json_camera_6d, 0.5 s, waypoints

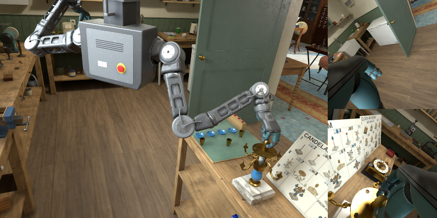R 442 143 1047, -6 88 47, 34 46 -82, 19, tips 15 31 124, 24 64 125, 6 65 125, -10 42 56. L -515 -535 1599, -6 89 46, -43 39 -81, 96, tips 15 12 123, 21 -106 124, 4 -106 125, -13 -107 122. Base. Camera 861, 6 -89 -46
{"right": {"position": [0.442, 0.143, 1.047], "rotation": [0.937, -0.109, 0.332, 0.343, 0.457, -0.821], "gripper": 0.019, "thumb": [0.015, 0.031, 0.124], "index": [0.024, 0.064, 0.125], "middle": [0.006, 0.065, 0.125], "ring": [-0.010, 0.042, 0.056]}, "left": {"position": [-0.515, -0.535, 1.599], "rotation": [0.900, 0.249, -0.357, -0.431, 0.390, -0.814], "gripper": 0.096, "thumb": [0.015, 0.012, 0.123], "index": [0.021, -0.106, 0.124], "middle": [0.004, -0.106, 0.125], "ring": [-0.013, -0.107, 0.122]}, "base": [0.000, 0.000, 0.000]}

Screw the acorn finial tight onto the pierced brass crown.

{"right": {"position": [0.440, 0.143, 1.045], "rotation": [0.733, -0.269, 0.625, 0.677, 0.376, -0.632], "gripper": 0.028, "thumb": [0.015, 0.026, 0.124], "index": [0.025, 0.069, 0.125], "middle": [0.007, 0.069, 0.125], "ring": [-0.010, 0.041, 0.057]}, "left": {"position": [-0.515, -0.536, 1.599], "rotation": [0.900, 0.249, -0.357, -0.430, 0.390, -0.814], "gripper": 0.096, "thumb": [0.015, 0.012, 0.123], "index": [0.021, -0.106, 0.124], "middle": [0.004, -0.106, 0.125], "ring": [-0.013, -0.107, 0.122]}, "base": [0.000, 0.000, 0.000]}
